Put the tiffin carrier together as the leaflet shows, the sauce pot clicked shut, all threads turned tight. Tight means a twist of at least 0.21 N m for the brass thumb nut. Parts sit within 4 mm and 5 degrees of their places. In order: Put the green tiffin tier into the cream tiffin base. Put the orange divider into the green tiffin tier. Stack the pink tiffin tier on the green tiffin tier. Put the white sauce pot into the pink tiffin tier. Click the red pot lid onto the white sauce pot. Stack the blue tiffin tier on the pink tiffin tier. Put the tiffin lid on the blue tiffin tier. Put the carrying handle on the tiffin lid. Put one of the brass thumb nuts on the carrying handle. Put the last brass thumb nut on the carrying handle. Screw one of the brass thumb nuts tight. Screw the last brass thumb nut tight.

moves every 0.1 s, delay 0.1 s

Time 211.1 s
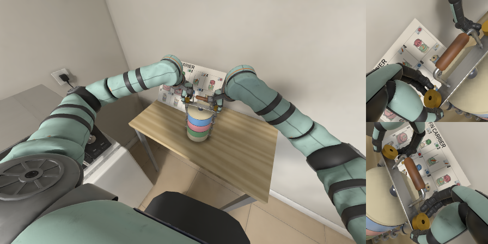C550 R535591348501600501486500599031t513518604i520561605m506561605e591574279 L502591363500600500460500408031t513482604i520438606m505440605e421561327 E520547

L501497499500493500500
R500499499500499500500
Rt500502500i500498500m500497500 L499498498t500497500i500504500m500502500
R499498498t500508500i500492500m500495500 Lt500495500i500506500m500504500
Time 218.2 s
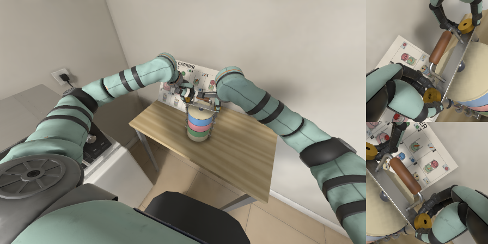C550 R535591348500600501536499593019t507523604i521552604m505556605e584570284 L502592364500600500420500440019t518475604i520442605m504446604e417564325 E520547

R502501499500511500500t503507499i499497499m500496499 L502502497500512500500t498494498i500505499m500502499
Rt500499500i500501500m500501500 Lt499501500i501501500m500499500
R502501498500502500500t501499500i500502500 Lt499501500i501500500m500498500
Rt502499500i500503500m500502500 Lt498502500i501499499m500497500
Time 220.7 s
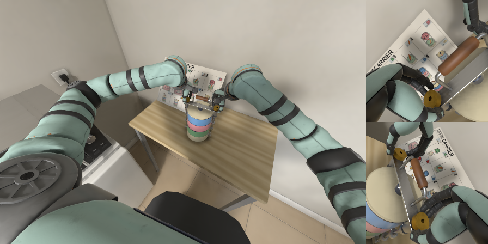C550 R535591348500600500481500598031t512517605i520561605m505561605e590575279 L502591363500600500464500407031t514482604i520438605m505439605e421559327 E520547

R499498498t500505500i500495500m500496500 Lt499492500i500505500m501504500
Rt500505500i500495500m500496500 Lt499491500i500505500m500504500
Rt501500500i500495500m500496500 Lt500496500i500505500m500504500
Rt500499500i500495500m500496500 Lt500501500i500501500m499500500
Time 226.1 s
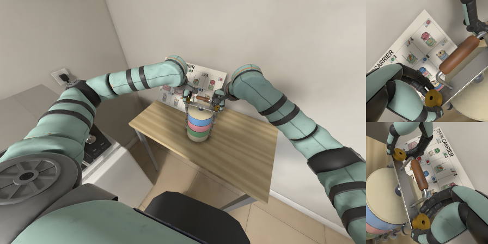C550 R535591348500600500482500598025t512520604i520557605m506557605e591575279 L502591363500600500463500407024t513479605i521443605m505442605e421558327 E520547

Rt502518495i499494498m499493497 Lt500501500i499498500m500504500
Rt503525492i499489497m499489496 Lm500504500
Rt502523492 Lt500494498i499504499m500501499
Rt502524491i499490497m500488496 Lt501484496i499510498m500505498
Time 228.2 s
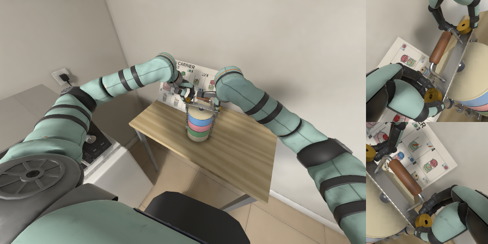C550 R535591348500600500536500593018t512524604i520552604m507558605e584572283 L502591363500600501420501440018t520476604i520443605m504447604e416562324 E520547

R504501498500509499500t498506498i500499500m499496499 L502502498500509500500t497494499i499505499m500502499
Rt492496501i501504501m501501501 Lt500501500i500501500m500499500
Rt492492501i501505501m501503501 L501502497t503502500i499500500m500498500
Rt492494500i501505500m501503500 Lt502502500i500499500m500497501
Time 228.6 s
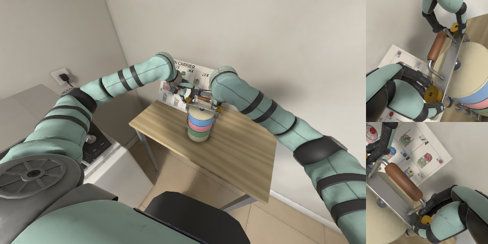C550 R535592348500600500543499590017t516526604i520552604m506558606e582571284 L503592363501600501416501446021t518477604i520441606m504447604e416563324 E520547

Rt493496499i500504500m500503499 Lt501502499i500498499m500497500
Rt495497499i500504500m500503499 Lt501503499i500496499m500496500
Ri500503501m500502500
Ri500502500m500500501 Lt501502500
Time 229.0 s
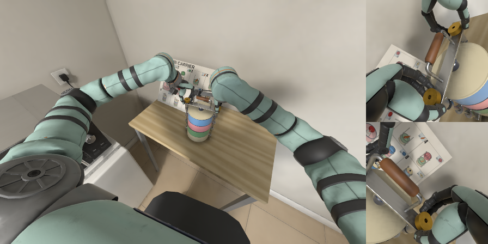C550 R535592348501600500543500590028t507519603i520558604m507562605e582571284 L502592363500600501415501447028t519481603i520438605m504443604e415563324 E520547

Rt502498501i500501501 Lt498501500i500501500m501498500
Rt504498501m499499500 Lt496501501m501498501
Rt504499501i500501500 Lt495500501m501498501
Rt503500500i500501500 Lt496500501m501498501
R501498498500499500500t502500501 L501498499500499501500t497500500
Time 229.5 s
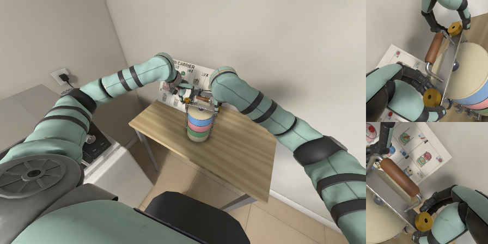C550 R535592348501600500544500590031t511517604i520560605m506561605e582571284 L502592363500600501415501447031t515483604i520439605m505440605e415563324 E520547

R501496499500494500500 L501496498500494501500t498500500
R501494499500488500500 L500495497500487500500
R501496498500478501500t501500500 L500496497500478500500
R501498498500469501500i500501500 L501497498500470500500e507495504
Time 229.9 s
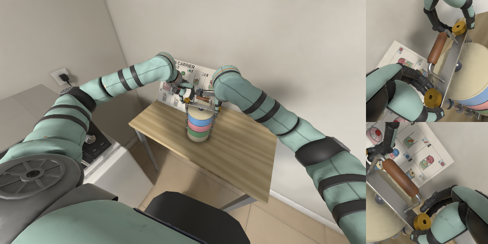C550 R535591348501600500531500595031t512517605i520560605m506561605e585572282 L502591362500600500424500435031t513482604i520439605m505439605e416561325 E520547

R502498499500466500500 L502498498500467500500
R501498499501468500500 L502498498500468500500
R500499499501480500500 L501498499501480500500
hold
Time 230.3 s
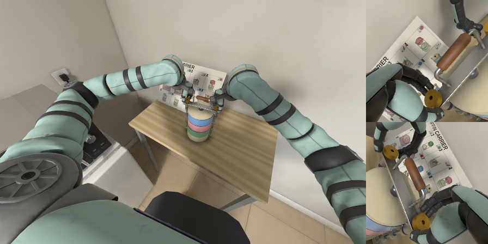C550 R535591348500600500488500599031t513517605i520561605m506561605e590575279 L502591362500600500458500409031t513483604i520439605m505439605e419558327 E520547

R500499498 L499498498500499500500
Rt500503500i500498500m500497500 Lt500497500i500502500m500503500
Rt500505500i500492500m500495500 Lt500495500i500507500m500505500
Rt500505500i500491500m500495500 Li500509500m500505500
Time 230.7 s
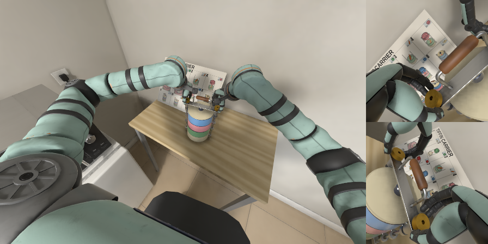C550 R535591348501600501482499598029t513518605i520560605m506560605e591575279 L502591362500600500463500407029t513481604i520440605m505441605e421558327 E520547

Rt500501500i500496500m500495500 L501499499t500496500i500504500m500505500
Ri499496500m500495500 Lt499500500i500501500
Rt501510497i499496499m500496498 Lt501490497i499504498m500504498
Rt502521493i498492497m499492496 Lt502479493i498509497m499508496
Rt503529489i498488495m499488494 Lt502476492i498511497m499509496
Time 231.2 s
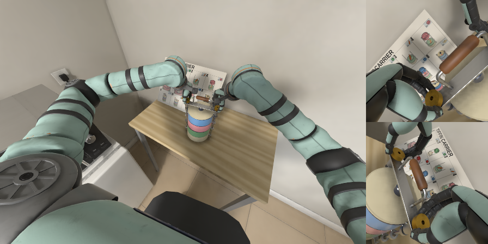C550 R535591348500600501482499598020t513521604i520553605m505556605e590575279 L502591362500600500463500407021t513478604i520444605m505445605e420558327 E520547

Rt502527490i498489496 Lt502482495i499509498m500507498
Ri498488496
Li499510497m500507497
R500500499 L501501499
R500502499500502500500 L501503499500502500500
R501502499500506501500 L501502498500506500500t503481494m500507497
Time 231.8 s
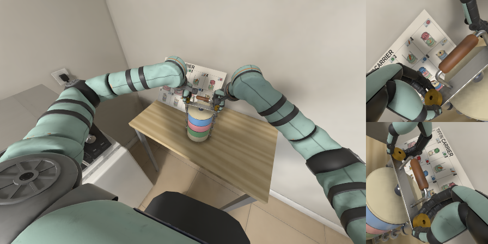C550 R535591348500600501483499599020t512522604i520553605m505556605e590576279 L502591363500600501462501407020t512478604i520444605m505446604e420558327 E520547

R501501499500510501500 L501502499500511501500t503478493i499511497m500508497
R501501500499512500500 L501502499499513501500t503476491i498513496m500510496
R501501500499513500500 L501502498499513500500t502475490
R501501499500514500500 L501501498500513500500i498514496
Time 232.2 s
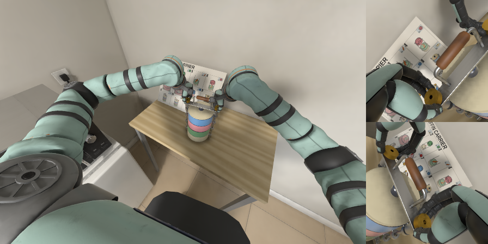C550 R535591348500600500500500600019t509522604i520553605m505556605e589575280 L502591363500600500447500415020t515477604i520443605m505446604e418560326 E520547

R501501499500513500500 L501501499500513500500t500476491
R502501499500513500500t508525491m499487495 L502501499500514500500
R502501499500514500500 L502501498500514500500
R502501499500514500500t511525491 L502501498500513500500
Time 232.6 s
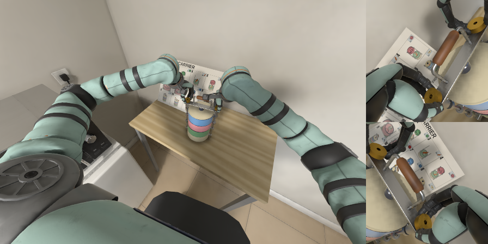C550 R535591348500600501520499598019t506523603i520552604m505557605e587573282 L502591363500600501432500427019t517476604i520443605m505447604e417561325 E520547

R502501499500513500500 L502501498500513500500t496477491i498515495
R503500499500513500500 L501502498500514501500
R503500499500513500500t504519494i499494498m500489496 L501501497500513501500t496483494i499512496m500506498
R503500498500508499500t496503499i500499500m500497499 L501501497500508500500t499494499i500505499m500501500
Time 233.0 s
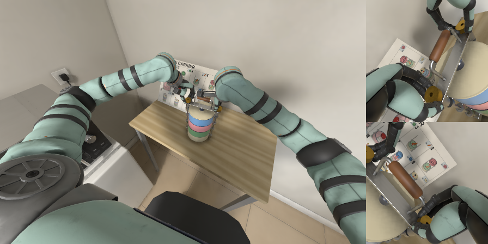C550 R535592348500600501538500593005t520532602i519546603m504554604e584572283 L502591362500600501419500441017t514475604i520442605m505450603e416562324 E520547

R503499497500503499500t492490502i501505501m500503501 L501501498t504501500i499500500m500497501
Rt492486503i501506501m500506501 Lt504502500i499500500m500496501
Rt492487503i501506501m500506501 Lt502504500i499499500m500496500
Rt494491501i500504500m500504500 Li500499500m500496501
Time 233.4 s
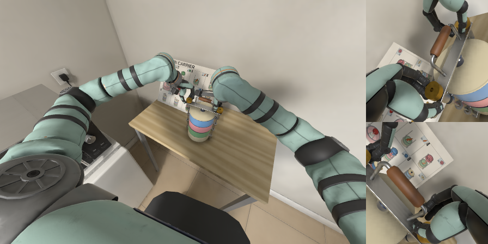C550 R535592348501600500540499592018t515524603i520551604m504558605e583571283 L502592362500600501418500443022t518477604i520440606m505446604e415562324 E520547

Rt496492500i500505500m500504500 Lt501504500i500497500m500496500
Ri500504500m500502500 Lt501502500
Rt499497500i500503501m500501500 Lt501502500i500499500
Ri500503501 Lt499501501i500501500m500499501
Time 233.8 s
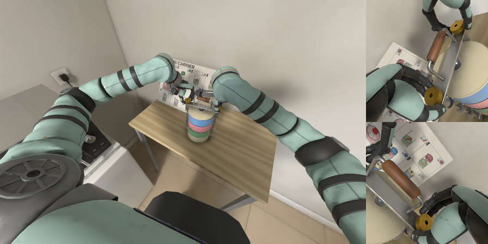C550 R535592348501600500540499592030t512517604i520557604m505561605e583572284 L502592362500600501418500443029t519481604i520437606m505442604e415562324 E520547

Rt501500501i500503501 Lt497501501m500498501
Ri500503501 Lt496501501m500498501
Rm501500501 Lt496501500m500498501
Ri500502500
Rt500501500m501500500
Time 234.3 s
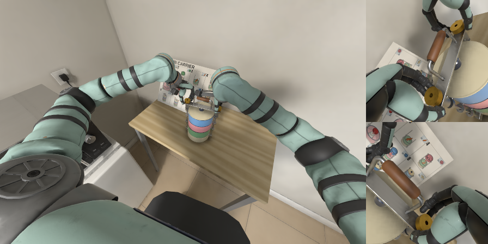C550 R535592348501600500540499592031t512517604i520560605m505561605e583572283 L502592362500600501418500443031t515482605i520439606m505440605e415562324 E520547

R501498498500499500500 L501498498t499500500
R502497498500494500500 L502496496500495500500t499500500
R503496497500488500500 L502494495500487500500m500499500
R503496497500479501500 L502495496500478501500
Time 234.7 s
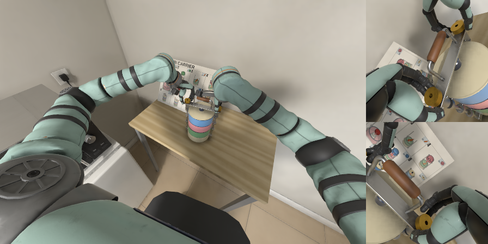C550 R536592348501600500534500594031t512517604i520561605m506561605e585572282 L502592362500600500421500438031t513483605i520439606m505440606e415561324 E520547

R502497498500471501500 L502497497500471501500
R501498498500468500500 L502498498500468500500
R501499498500470500500 L501498498500470500500
R501499499500481500500 L500498499500481500500
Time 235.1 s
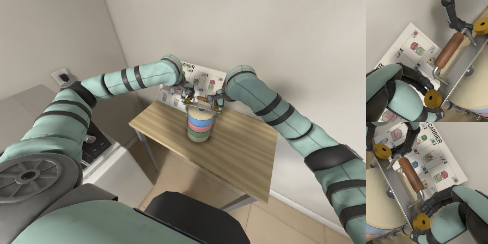C550 R536591348500600500498500600031t512517604i520561605m506561605e589574280 L503591361500600500449500414032t513483605i520439606m505439606e418558326 E520547

hold
hold
Rt500503500i500498500m500498500 Lt500497500i500504500m500503500
Rt500505500i500492500m500495500 Lt500495500i500506500m500506500
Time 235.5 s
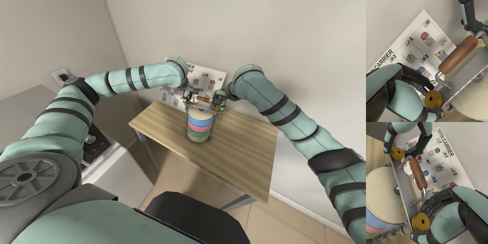C550 R536591348500600500481500598031t512517604i520561605m506561605e591575278 L502591361500600500464500407032t513483605i520439606m505439606e421556327 E520547

Ri500491500 Lt500495500i500506500
Rt500499500i500496500m500495500 Lt500495500i500506500m500506500
Rt500501500i500498500m499500500 Lt500496499i500504499m500502499
Rt501511498i499496499m499496499 Lt501486496i499508497m500506497
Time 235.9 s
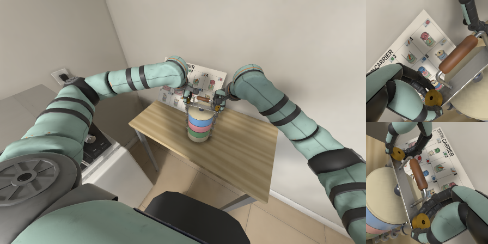C550 R536591348500600500481500598024t513519605i520554605m505557605e591575278 L502591361500600500464500407023t513479605i520444606m505445606e421556327 E520547

Rt502522494i499492498m499492497 Lt502476492i498512496m500510495
Rt503528490i498488496m500488495 Lt503473490i498514495m500511495
Li498515495m500512495
Rt503527490i498487496m500487495 Lt503477492i498514496m499511496
Ri498487495 Lt503476491
R500501499 L501500498t503474490i497515495m499512495
R500502499500501500500t502524491i498489496m500489496 L501502498500502500500t503481494i498511497m500508497
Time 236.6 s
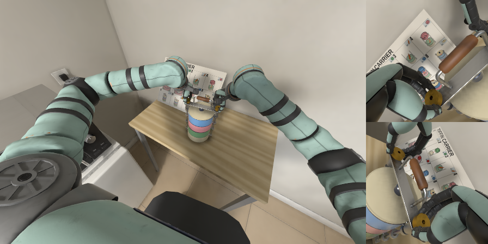C550 R536591348500600500481500598019t513522605i520553605m505555605e591575278 L502591361500600500464500407020t512477604i520444606m504446605e421556327 E520547

R500502499500506500500t502521493i499491497m500491497 L501502498500506500500i498512497
R500502499500510500500t502524492i498490497m500490496 L501502499500510500500t503478492i498513496m500510496e495511497
R501502499500512500500t503526490i498488496m499488495 L501502499500512500500t503476491i498515495m500511496
R501502499500513500500t504527490e494503502 L501502499500513500500t503474490i498516495
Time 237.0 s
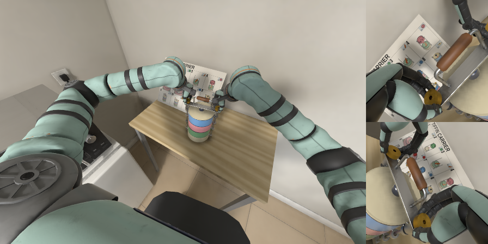C549 R536592348500600500494500600020t510522604i520553605m505556605e590575279 L503591362500600500452500412020t514477604i520444606m504446605e419559327 E520547

R501502499500513500500 L501502499500513500500
R501502499500513500500t507527490m500487495 L501502498500513500500t501475490
R502501499500513500500 L501501498500513501500
R502501499500513500500 L502501498500513501500
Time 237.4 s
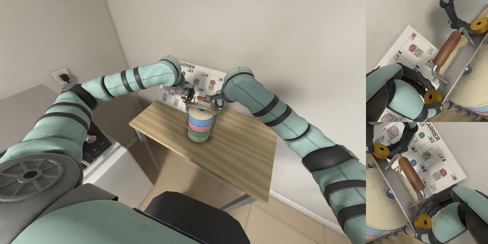C550 R536592348500600501513499599019t507523604i520552605m506556605e588574281 L503591362500600501437500423019t517476604i520443606m504447605e417560326 E520547

R502501499500513500500t511527490m499486494 L502502498500513500500t497476491i498517494
R502501499500513500500 L501501498499513500500
R502501499500513500500t514526490 L502501498499513500500
R503501499500512500500t508520494i498493498m499489496 L502502498500512500500t497482494i498513496m501507497
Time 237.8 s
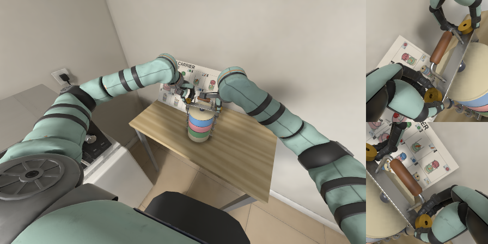C550 R536592348500600501531499595017t512523604i520550604m506556605e585573282 L503591362500600500423500436018t519476604i520443606m504448604e416562325 E520547

R503501498500508500500t498507498i500499500m500496499 L501502498500508501500t498494498i499505499m500502499
Rt491495501i501503501m501501501 Lt500501500i500499500m500499500
Rt489492501i501505501m501503501 Li500499500m500499500
Rt490493500i501505500m500503500 Lt499502500i500499500m500498500
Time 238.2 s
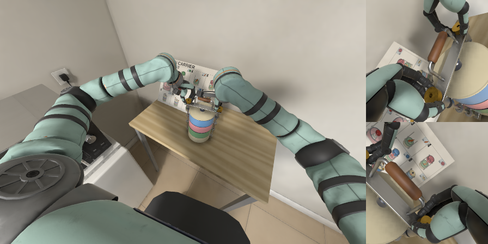C550 R536592348500600500538500593019t514522605i520551605m506557606e584573283 L503592361500600500419500441022t519478604i520441606m504446604e416562324 E520547

Rt492497499i500504500m500503500 Lt499502500i500498500m500497500
Rt495495499i500508500m500505500 Lt498504500i499496500m500494500
R501498499t500496500m500503500 Lt495505500m501493500
Rt503498501 Lt495503500i500498499m501496500
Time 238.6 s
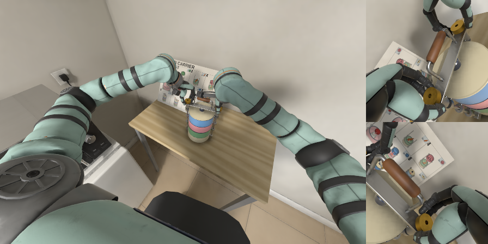C550 R536592348500600500538500593031t507517604i521558605m506562606e583573283 L503592361500600500419500441030t517481604i520438606m504441604e415562324 E520547

Rt505500501m499499500 Li500501499
Lm501500501
Rt502501500i499501501 Lt499500500i500501500
Rt501501500 L501498498
Rt501501500
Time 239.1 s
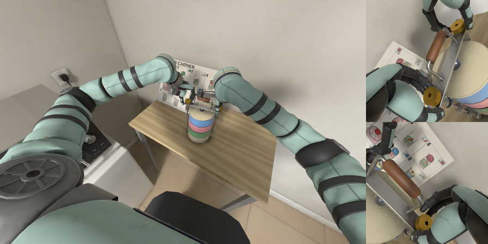C550 R536592348500600500538500593032t512517605i520561606m505561606e583573283 L503592361500600500419500441032t513483604i520439605m506439605e415562324 E520547

hold
hold
hold
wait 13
R501496497500494500500 L502496498500494500500
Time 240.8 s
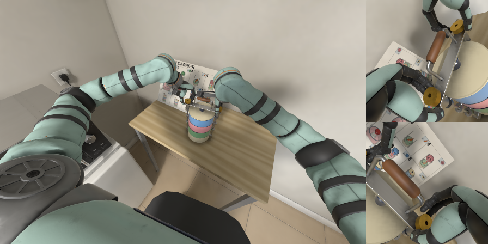C550 R536592348500600500538500593031t513517605i520561606m505561606e583573283 L503592361500600500419500441032t513483604i520439605m506439605e415562324 E520547

R502494496500487500500 L502494497500487500500
R503496496500480500500 L502495497500480500500
R502498497500473500500 L502497497500473500500
R502498498500471500500 L502498498501471500500
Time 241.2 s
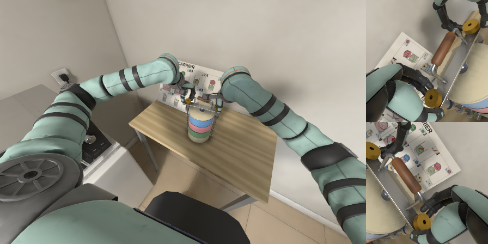C550 R537591347501600500509500600031t513517605i520561606m505561606e589574280 L503591361500600500440499420032t513483604i520439605m506439605e417559326 E520547

R501498499500472500500 L501498499501472500500
R501498499500483501500 L500498499500483500500
R500499499500494501500 L500499499500494500500
hold
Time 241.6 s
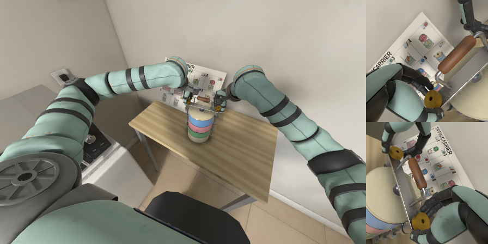C550 R536591347500600500482500598031t513517605i520561606m505561606e591576278 L503591361500600500463500407032t513483604i520439605m506439605e420556327 E520547

Rt500503500i500496500m500497500 Lt499498500i500502500m500503500
Rt500505500i500494500m500494500 L500498498t499493500i500508500m500505500
Rt500505500i500494500 Lt499490500i500509500m500506500
Rt500501500i500494500m500494500 Lt500497501i500505500m500506500
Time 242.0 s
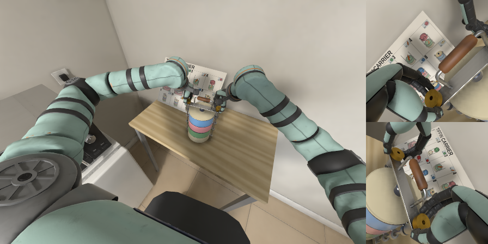C550 R536591347500600500482500598024t513520605i520556606m505557606e591576278 L503591361500600500463500407024t512479604i520443606m506443606e421556327 E520547

Rt500505499i500497499m500497499 Lt500501500i500501500m500501500
Rt501515496i499493498m500493497 Lt502490497i499506498m499505498
Rt502525491i499490496m500489494 Lt503479493i499510497m499509496
Rt503528490i499489496m500488495 Lt503473489i498513495m499512494
Ri498488496m499487495 Lt503474491i498513496
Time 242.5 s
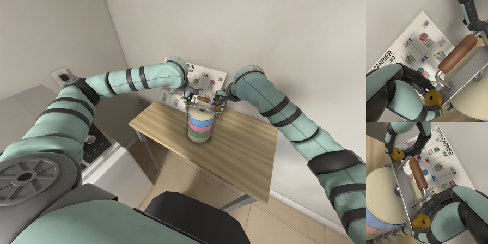C550 R537591347500600500482500598020t513522604i520553605m506555605e591576278 L503591361500600500463500407020t512477604i520444605m505446605e421556327 E520547

Rt502524492i498490497m499488496 Lt504474490i498515495m500512495
Rt501519494i498492498m499490496
R500500498 L501500498t503481494i498511497m500508497
R500502498500502500500 L501502498500502500500t503479493i497512496m500509497
R501502499500506500500t502521493i499491497 L501502498500506500500t504477492i497514496m500510496
R501502499500510500500t503523492i499489496m500489495 L501502498500510500500t504474490i498515495m500511495
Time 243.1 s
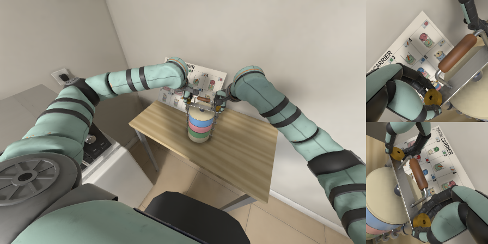C550 R536591347500600500485500599020t512522604i519554605m504555605e591576278 L503591361500600500461500408020t512477604i520444605m505446605e420557327 E520547

R501502499500512500500t503526491i499488496m500487495 L501502498500512501500
R501501499500512500500t504527490i498488496 L501502498500513501500
R501501499500512500500 L502501498499513500500m499511496
R501501499500512500500t507527490m500486494 L502501498499512500500
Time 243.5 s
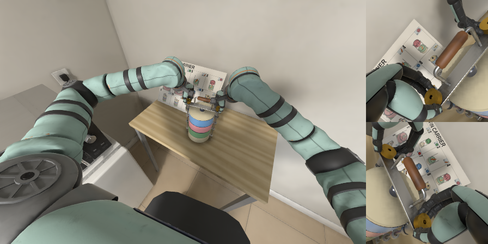C550 R537592347500600501502499600019t509522604i520552605m505556605e590575280 L503591361500600501445501416020t514477604i520444605m506446604e418559326 E520547

R502501499500513500500 L502501498500512500500
R502501499500513500500 L502501498500513500500t499474490
R502501499500513500500 L501501498500513500500
R502501498500513500500t511527490i498490496 L501501498500513500500
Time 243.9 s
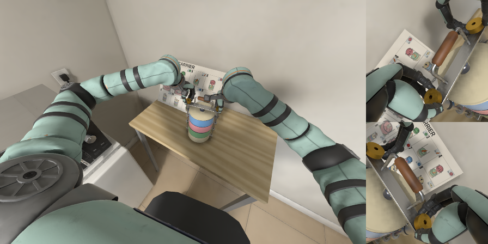C550 R537592347500600501520499598019t507522604i520552605m506556605e587574281 L503591361500600501431501427019t516477604i521444605m504447604e416560325 E520547

R502501498500513500500 L501501498500513500500
R502501499500512500500t511520494i498493498m499489496 L501501497500512501500t497481493i498513496m501507497
R501501499500508500500t502507499i499497500m500496499 L501501497500507501500t499494498i499504499m500502499
Rt498500500i499500500m500501500 L501501498499503500500t500501500i500499500m500500499
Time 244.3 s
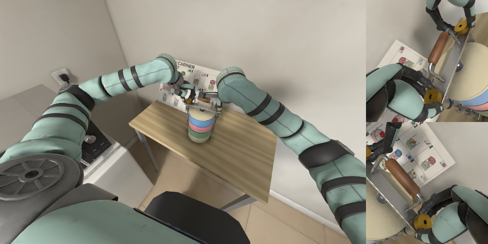C550 R536592347500600501536499593019t508522604i521552605m506556605e585572283 L503592361500600501420500440019t516476604i521444605m504447604e416561325 E520547

Rt498499500i500501500m500501500 Lt500501500i500499500m500499500
R502501498t499499500i500502500m500502500 Lt500502500i500498500m500498500
R502500498t500498500i500502500m500502500 Lt500502500i500497500m500498500
Rt501495500i500506500m500505500 Lt500504500i500495500m500496500
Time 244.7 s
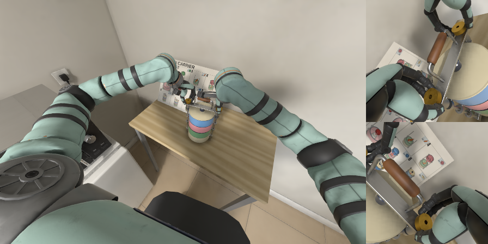C550 R537592347500600501537499593024t506520604i521554605m506558606e585573282 L503592361500600500419500441023t517479604i521442605m504445604e415561324 E520547

Rt504496500i500507500m500504500 Li500495500
Rt505498500i499506500m500502500 Lt500502500i500494500
Rt505500500i499503500 Lt499501500i500497500m500498500
Rm500499500 Lt498500500i500501500m501498500
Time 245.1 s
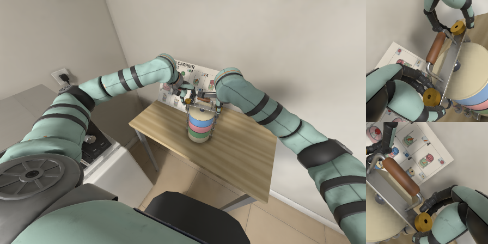C550 R537592347500600501537499593033t510517604i520561605m506562606e584573282 L503592361500600500419500441031t516482604i521437605m504441604e415561324 E520547

Rt502501500 Lt497500500
hold
Li499501500
L501498498
R501498498500499500500 L501498498500499500500
R501497498500494500500 L501496498500494500500m500500501
